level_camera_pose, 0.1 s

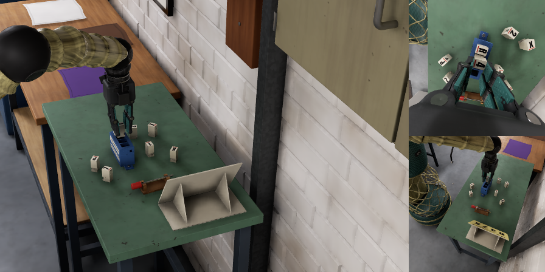R -220 1054 1672, 1 100 -1, 92 0 39, 23. Camera 1166, 1 54 84, 100 -2 0
R445764668501600499592500539023

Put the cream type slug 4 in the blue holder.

R445764668501600499592500539001
